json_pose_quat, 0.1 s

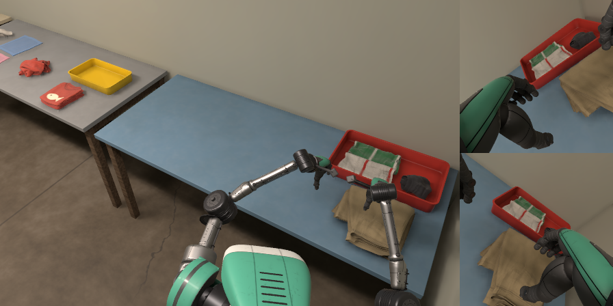R 716 -105 252, 10 11 -99, 99 8 11, 70, tips 15 4 124, 21 89 125, 4 89 126, -12 89 122, -27 88 109. L 714 79 250, 11 -10 -99, -99 3 -11, 70, tips 15 -4 125, 21 -89 125, 4 -89 126, -13 -90 122, -27 -88 109. Base. Camera -258 -198 1296, 59 43 -68, 57 -82 -3
{"right": {"position": [0.716, -0.105, 0.252], "rotation": [0.000, -0.676, -0.733, -0.072], "gripper": 0.070, "thumb": [0.015, 0.004, 0.124], "index": [0.021, 0.089, 0.125], "middle": [0.004, 0.089, 0.126], "ring": [-0.012, 0.089, 0.122], "little": [-0.027, 0.088, 0.109]}, "left": {"position": [0.714, 0.079, 0.250], "rotation": [0.003, -0.691, 0.719, -0.075], "gripper": 0.070, "thumb": [0.015, -0.004, 0.125], "index": [0.021, -0.089, 0.125], "middle": [0.004, -0.089, 0.126], "ring": [-0.013, -0.090, 0.122], "little": [-0.027, -0.088, 0.109]}, "base": [0.000, 0.000, 0.000]}

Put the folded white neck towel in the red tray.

{"right": {"position": [0.719, -0.105, 0.250], "rotation": [0.002, -0.676, -0.733, -0.071], "gripper": 0.069, "middle": [0.004, 0.088, 0.125], "little": [-0.027, 0.092, 0.108]}, "left": {"position": [0.717, 0.079, 0.248], "rotation": [0.002, -0.691, 0.719, -0.074], "index": [0.021, -0.090, 0.125], "little": [-0.028, -0.092, 0.108]}, "base": [-0.017, 0.000, 0.001]}
